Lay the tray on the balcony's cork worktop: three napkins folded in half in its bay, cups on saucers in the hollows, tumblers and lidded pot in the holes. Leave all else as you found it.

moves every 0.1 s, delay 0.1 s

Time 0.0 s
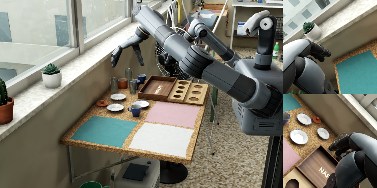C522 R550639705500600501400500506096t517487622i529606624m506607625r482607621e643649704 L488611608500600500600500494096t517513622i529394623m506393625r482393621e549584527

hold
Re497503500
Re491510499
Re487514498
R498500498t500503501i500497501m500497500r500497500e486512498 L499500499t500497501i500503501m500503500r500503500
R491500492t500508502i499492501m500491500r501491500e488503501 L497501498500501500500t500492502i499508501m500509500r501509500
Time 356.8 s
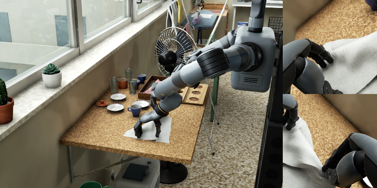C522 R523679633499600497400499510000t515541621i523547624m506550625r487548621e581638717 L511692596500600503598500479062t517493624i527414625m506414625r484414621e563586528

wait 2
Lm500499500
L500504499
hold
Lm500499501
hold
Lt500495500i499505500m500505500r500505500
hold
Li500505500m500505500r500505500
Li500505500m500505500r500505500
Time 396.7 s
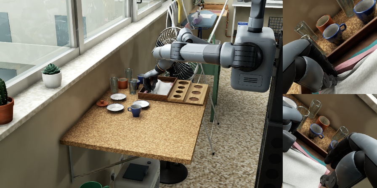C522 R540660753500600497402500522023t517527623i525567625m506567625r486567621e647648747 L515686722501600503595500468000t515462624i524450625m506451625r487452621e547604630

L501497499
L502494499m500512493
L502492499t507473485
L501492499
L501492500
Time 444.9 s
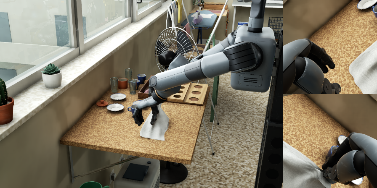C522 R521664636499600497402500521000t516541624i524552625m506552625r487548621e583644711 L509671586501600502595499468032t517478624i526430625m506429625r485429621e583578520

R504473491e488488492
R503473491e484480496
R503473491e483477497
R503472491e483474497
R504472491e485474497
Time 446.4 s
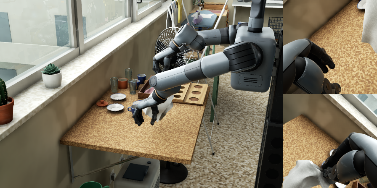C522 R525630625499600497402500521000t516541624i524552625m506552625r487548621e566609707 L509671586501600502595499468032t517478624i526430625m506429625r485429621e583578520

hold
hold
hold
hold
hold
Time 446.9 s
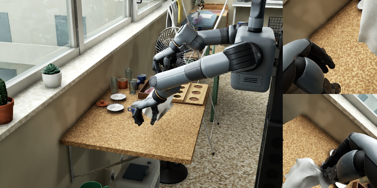C522 R525630625499600497402500521000t516541624i524552625m506552625r487548621e566609707 L509671586501600502595499468032t517478624i526430625m506429625r485429621e583578520

hold
hold
hold
hold
hold
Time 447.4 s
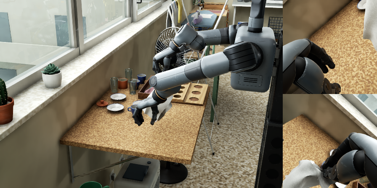C522 R525630625499600497402500521000t516541624i524552625m506552625r487548621e566609707 L509671586501600502595499468032t517478624i526430625m506429625r485429621e583578520

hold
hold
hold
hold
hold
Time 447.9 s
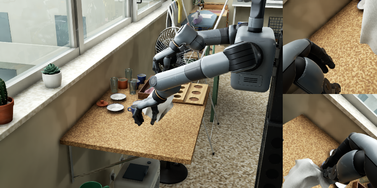C522 R525630625499600497402500521000t516541624i524552625m506552625r487548621e566609707 L509671586501600502595499468032t517478624i526430625m506429625r485429621e583578520

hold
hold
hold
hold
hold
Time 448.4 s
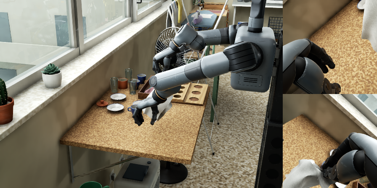C522 R525630625499600497402500521000t516541624i524552625m506552625r487548621e566609707 L509671586501600502595499468032t517478624i526430625m506429625r485429621e583578520

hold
R503500492e497490494 L499500497
R505500484e495481490 L499500494501499501500
R508500479501501500500e495478487 L499500491
R511501478e495479483 L499499491
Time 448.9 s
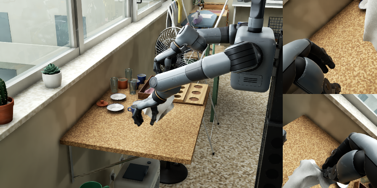C522 R527630619499600497402500522000t516541624i524552625m506552625r487548621e564603704 L508671584501600503595500469032t517478624i526430625m506429625r485429621e585578520

R510501483e497484488 L499499493
R508503492e499488496 L501500496
R507508505e500490507 L502500500
R507513514e503491516 L504500503
R507516519e504493521 L504499504
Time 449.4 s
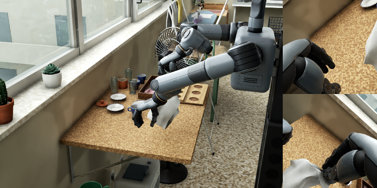C522 R532634617499600498402500522000t516541624i524552625m506552625r487548621e564596704 L509671582500600503595501469032t517478624i526430625m506429625r485429621e586577520

R507517520e505497521 L504500503
R506515520 L504500504
R504513520 L504500506
R503512521 L505500508
R502511522500500499500 L505500509
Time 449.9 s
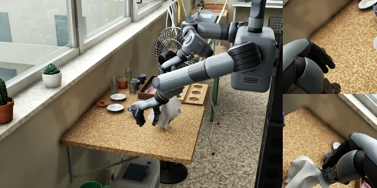C522 R534642628499600497402500522000t516541624i524552625m506552625r487548621e567597715 L511671584500600503595501469032t517478624i526430625m506429625r485429621e586578520

R501511522 L505499509
R501512521 L505499509
R501512519 L505500509
R501514519 L505500508
R500515519 L505500508
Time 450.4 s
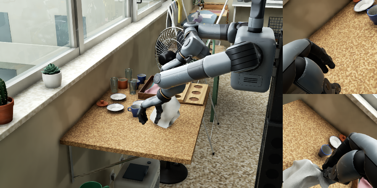C522 R534648639500600497402500522000t516541624i524552625m506552625r487548621e572601726 L514670589500600503595501469032t517478624i526430625m506429625r485429621e585578520

R500516518e509504514 L504500509
R499516517 L504501510
R499517517e511511515 L505501509
R499517518e511513513 L505501509
R499517517 L505500510
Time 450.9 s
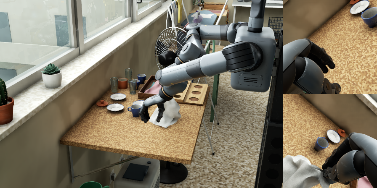C522 R534657648500600498402500522000t516541624i524552625m506552625r487548621e576604733 L516671593500600503595501469032t517478624i526430625m506429625r485429621e582577521

R499517517 L505500510
R499517517 L505500510
R498517517 L505501510
R498518516 L506501511
R498518516 L506501511
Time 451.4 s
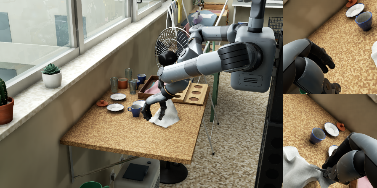C522 R533667658500600498402500522000t516541624i524552625m506552625r487548621e584609741 L519671600500600503595501469032t517478624i526430625m506429625r485429621e578578522

R499517517 L506501510
R499517517 L506501511
R498516517e511500510 L507501512
R498515519 L508501513
R498513520 L508502513
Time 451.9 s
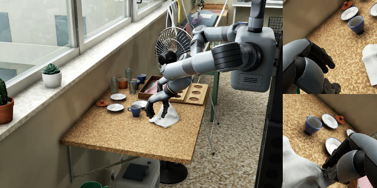C522 R532676667500600498402500522000t516541624i524552625m506552625r487548621e590610746 L522672606500600503595501469032t517478624i526430625m506429625r485429621e573579525

R499511518 L508502513
R499508516 L507501512e489499507
R499506512 L505500509e491498506
R500504508 L504500506
R500502504 L503501503
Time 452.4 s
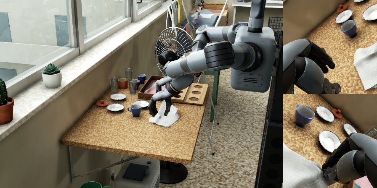C522 R531680675500600498402500522000t516541624i524552625m506552625r487548621e595611750 L525672612500600503595501469032t517478624i526430625m506429625r485429621e567579528

hold
R500500500 L500500500
hold
hold
L499500504t500499500i500501500r500503500
L497500510t500491498i500505499m500502499
